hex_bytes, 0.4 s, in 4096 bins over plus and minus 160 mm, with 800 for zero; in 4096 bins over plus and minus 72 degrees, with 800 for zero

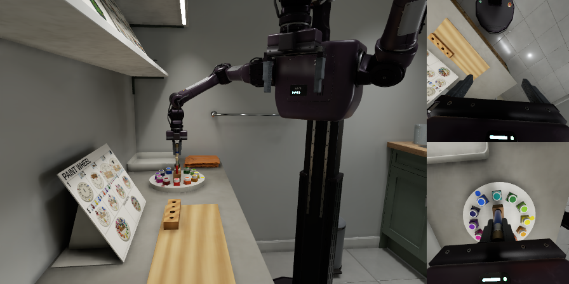R -193 318 1386, 0 100 -1, 99 0 10, 18. L 181 -16 625, 0 100 0, 78 0 -63, 110. Base. Camera 470, 0 18 98, 100 -1 0

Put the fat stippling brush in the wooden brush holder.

80280C82380480C800FF38068017FD800800800000800800800
